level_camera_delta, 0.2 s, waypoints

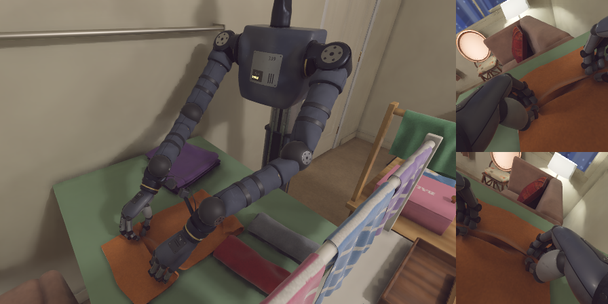R -257 624 502, 10 96 -25, -73 -10 -68, 8, tips 17 41 120, 20 62 124, 4 67 124, -13 67 122, -28 68 109. L -160 624 401, -23 97 11, 73 10 67, 6, tips 17 -42 120, 21 -61 123, 4 -66 124, -12 -67 122, -27 -69 110. Base. Camera 1441, 1 53 85, 100 -3 0

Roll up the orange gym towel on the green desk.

R503501503499501502505t499494502i500499501m500498501r500493500l500495500 L504502503499500502510t499511504i500497501m500502501r500504500l500504500 B500500500
